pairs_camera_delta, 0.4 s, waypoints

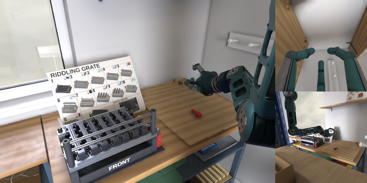R 268 -76 841, -10 -38 92, 57 -78 -26, 42, tips 0 -29 153, 25 15 153, -25 15 153. Base. Camera 562, -1 -89 -46

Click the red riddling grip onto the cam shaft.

position x=+11 y=+26 z=+7 rotation rx=-7.6 ry=-2.8 rz=+28.6 grip=-1 thumb thumb_x=+0 thumb_y=+1 thumb_z=+0 index index_x=-1 index_y=+0 index_z=+0 middle middle_x=+1 middle_y=+0 middle_z=+0 | base forward=+0 left=+0 turn_left=+0.0
